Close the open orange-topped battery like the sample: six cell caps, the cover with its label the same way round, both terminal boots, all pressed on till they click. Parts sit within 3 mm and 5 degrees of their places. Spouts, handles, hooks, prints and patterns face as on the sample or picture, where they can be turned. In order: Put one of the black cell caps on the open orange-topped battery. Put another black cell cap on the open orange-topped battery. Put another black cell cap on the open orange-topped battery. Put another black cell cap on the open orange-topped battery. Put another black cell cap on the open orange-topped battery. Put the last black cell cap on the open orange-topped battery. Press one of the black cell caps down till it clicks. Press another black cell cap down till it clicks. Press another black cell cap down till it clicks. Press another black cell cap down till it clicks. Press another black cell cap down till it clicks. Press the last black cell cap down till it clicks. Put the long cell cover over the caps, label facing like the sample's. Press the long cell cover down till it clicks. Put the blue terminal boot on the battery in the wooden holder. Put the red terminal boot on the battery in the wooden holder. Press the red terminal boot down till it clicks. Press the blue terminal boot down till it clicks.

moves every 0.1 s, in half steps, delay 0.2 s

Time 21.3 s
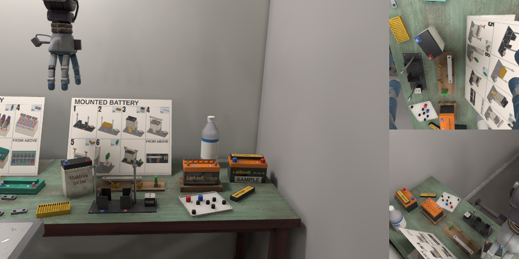C514 R400529490500600501489499599126t518426647i518574647m482574647r482426647e409458396

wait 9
R502500502
R515500506502506502500t500504500i500496500m500496500r500504500
R532500510503514504500t500507500i500493500m500493500r500507500
R553498515505522507500t500510500i500490500m500490500r500510500
R565500519507528507500t500510500i500490500m500490500r500510500
R576498519507532509500t500509500i500490500m500490500r500510500
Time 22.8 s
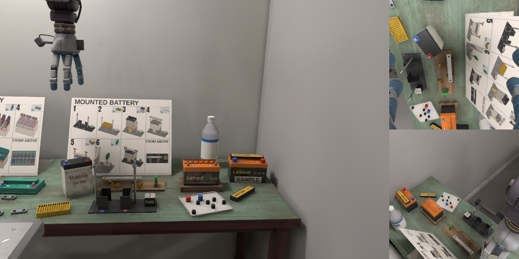C514 R402529491499600502493498600124t518430647i518570647m482570647r482430647e410458396

R580498521507534509500t500507500i500489500m500489500r500511500
R585496518508536511500t500505500i500489500m500489500r500511500
R585496516510536511500t500505500i500489500m500489500r500511500
R587494514509536509500t500506499i500489498m500489498r500511498
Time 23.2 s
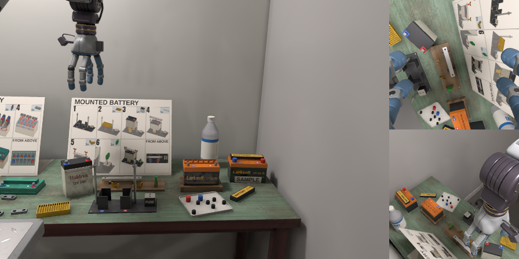C514 R417529495494600507515494599099t518442647i518557647m482557647r482443647e418458396

R587494512507534509500t500507500i500489494m500489494r500511494
R588492507507534509500t500508499i500489489m500489489r500511489
R590492505509534509500t500509497i500490486m500490486r500510486
R587490501509536509500t500509494i500491489m500491489r500509489
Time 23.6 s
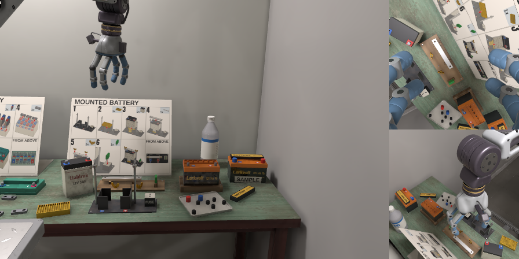C514 R434528498489598515540490591078t518449647i518543645m482543645r482457645e428457395

R589492499507536509500t500509491i500496494m500496494r500504494
R588488495507536509500t500509488i500497498m500497498r500503498
R590488493510534511500t500509490
R589486489510534511500t500509499i500491497m500491497r500509497
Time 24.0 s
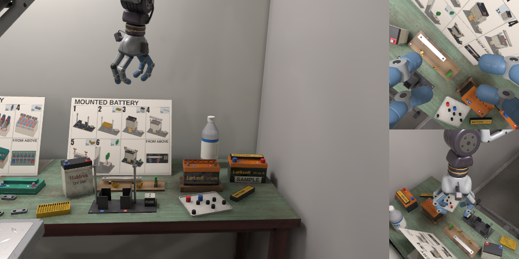C514 R453526499488596524562489578054t518461641i518531631m482531631r482469631e437456393

R591486487507534509500t500496505i500499500m500499500r500501500
R588486483507536509500t500497500i500501500m500501500r500499500
R590486481509536509500t500501495i500503501m500503501r500497501
R590484477510536511500t500504495i500502500m500502500r500498500
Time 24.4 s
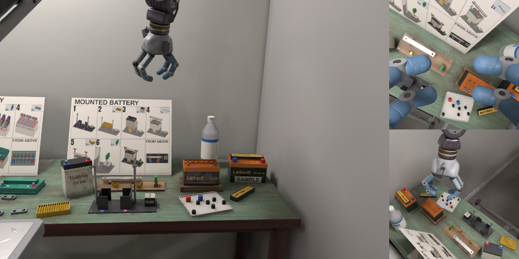C514 R471523497488594532580490560040t518470636i518526629m482526629r482474629e445455389

R589482473510534511500t500503497
R586482469507534509500
R586482467507534509500
R578482468507532509500
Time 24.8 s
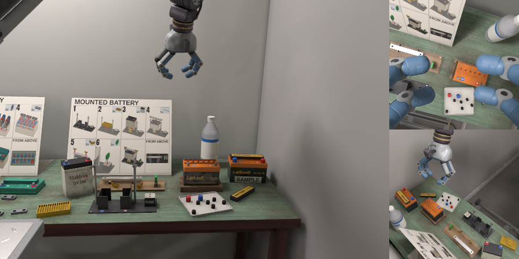C514 R489520492490591541593493537043t518470631i518529630m482529630r482471630e452453383

R570484468507528509500
R551488474507522505500
R538492480505516503500
R519494489502508502500
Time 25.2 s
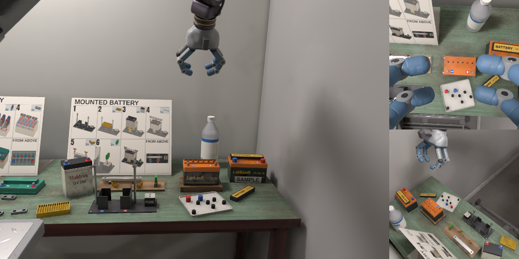C514 R506516486494588548599498515043t518470631i518529630m482529630r482471630e458451377

R509498495
hold
hold
hold
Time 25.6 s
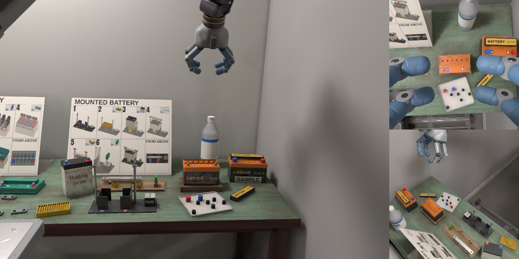C514 R511515483496586550600500508043t518470631i518529630m482529630r482471630e459449375

R500504502
R502514502e504510499
R502524502e506520499
R504536499e508528497
R500540500e508530497
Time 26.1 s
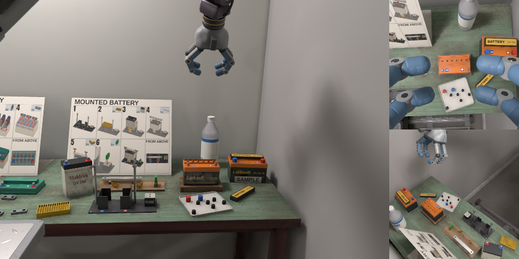C514 R511517483496586550600500508043t518470631i518529630m482529630r482471630e459450375

R502550500e510532497
R500552500e508534499
R500548500e508534497
R500542500e508534497
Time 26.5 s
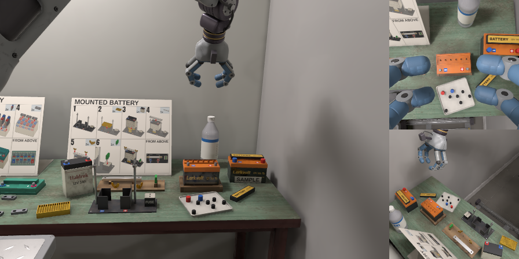C514 R512526483496587550600500508043t518470631i518529630m482529630r482471630e461456375

R500540500e506534497
R498540500e506534497
R498542500e506536497
R500546500e506538497
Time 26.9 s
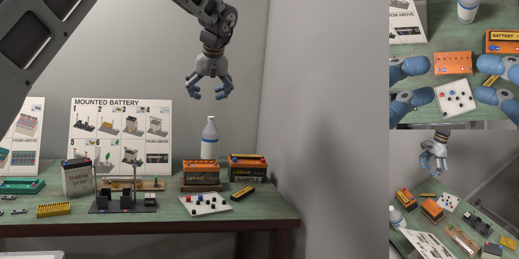C514 R512535483496586550600500508043t518470631i518529630m482529630r482471630e463463374

R500544498e506538497
R500544500e504538497
R500540500e504538497
R500546500e504540499
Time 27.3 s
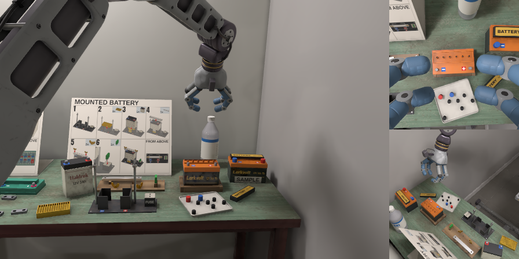C514 R511544483496586550600500508043t518470631i518529630m482529630r482471630e464471374

R498546498e504540497
R498546500e504540497
R498542500e502540500
R498542500e502540500
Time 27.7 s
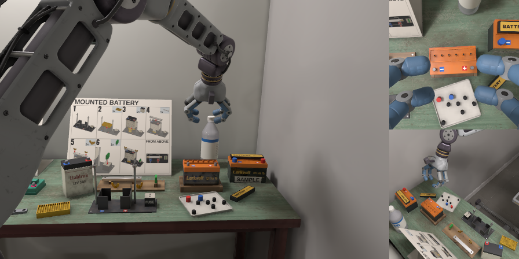C514 R511553483496587550600500508043t518470631i518529630m482529630r482471630e465479373

R500544500e502540500
R500542500e502540500
R500542500e502540500
R498542500e500540498
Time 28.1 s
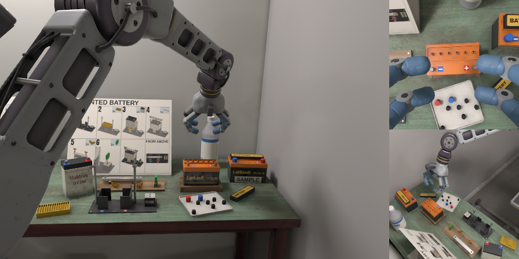C514 R511562483496587550600500508043t518470631i518529630m482529630r482471630e465487373

R500542500e500540498
R500542500e500540498
R500540500e500540498
R498534500e500540498
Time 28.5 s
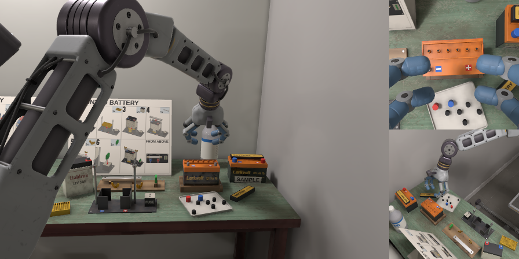C514 R511571483496586550600500508043t518470631i518529630m482529630r482471630e466495373

R500524500e498538498
R500514500e498524498
hold
hold
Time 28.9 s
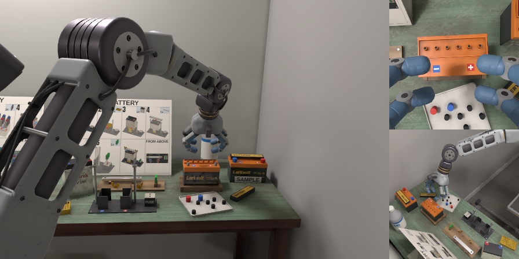C514 R511577483496586550600500508043t518470631i518529630m482529630r482471630e466503372

hold
hold
hold
R506488483498502500500t500503500i500498500m500498500r500502500
R511478464496504501500t500507500i500494500m500494500r500506500
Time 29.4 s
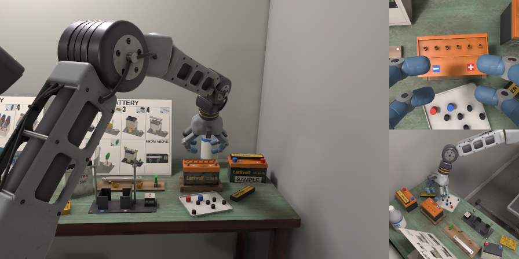C514 R511577483496586550600500508043t518470631i518529630m482529630r482471630e466504372

R518496441496506499500t500510500i500491500m500491500r500509500
R522534432494506499500t500510500i500489500m500489500r500511500
R522566432494506501500t500499499i500498499m500498499r500502499
R520582441494504501500t500503497i500490495m500490495r500510495
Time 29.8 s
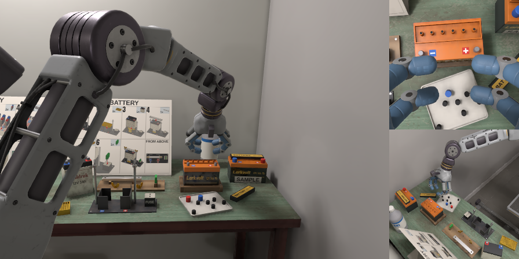C514 R513576475498588548600500505029t518478631i518523630m482523630r482477630e465501368

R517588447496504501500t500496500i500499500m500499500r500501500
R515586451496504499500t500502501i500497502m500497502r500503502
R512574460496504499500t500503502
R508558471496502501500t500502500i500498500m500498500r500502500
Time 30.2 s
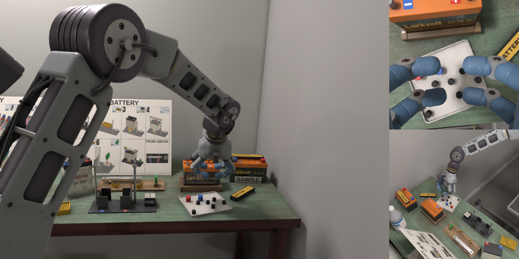C514 R517592463499589545600500502021t518479629i518517628m482517628r482483628e466500364

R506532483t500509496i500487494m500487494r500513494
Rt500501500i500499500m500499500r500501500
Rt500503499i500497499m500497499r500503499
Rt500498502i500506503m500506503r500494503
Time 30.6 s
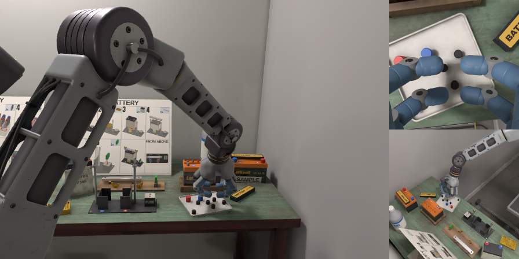C514 R519602457499590544600500501010t518485629i518511628m482511628r482489628e469501364

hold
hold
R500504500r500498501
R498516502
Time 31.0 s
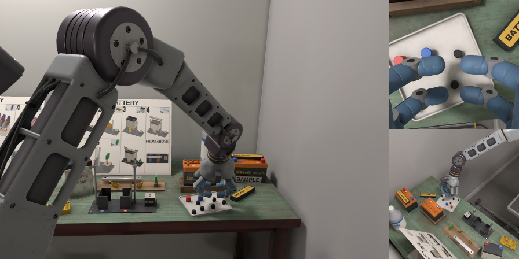C514 R519602457499590543600500501014t518484630i518515630m482515630r482485630e469501364

R499530504
R499534506
R501532504
R500528502
